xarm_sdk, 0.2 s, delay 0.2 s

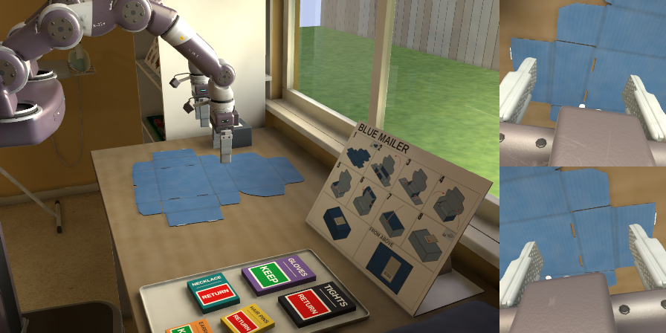R 569 -134 151, -2 6 -100, 1 -100 -6, 94. L 566 176 149, 0 -5 -100, 0 -100 5, 94. Base. Camera 321 -1429 667, 23 89 -39, 97 -25 -1
right.set_servo_cartesian([568.6, -133.8, 151.0, -176.8, 1.0, 0.5])
right.set_gripper_position(850)
left.set_servo_cartesian([565.8, 175.8, 148.7, 176.9, 0.2, 0.1])
left.set_gripper_position(850)
base.move(0.0, 0.0, 0.0)

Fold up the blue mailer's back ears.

right.set_servo_cartesian([578.9, -133.8, 147.5, -176.9, 0.4, 0.5])
left.set_servo_cartesian([573.4, 175.3, 147.4, 176.7, -0.2, 0.1])
base.move(0.1, 0.2, 0.0)
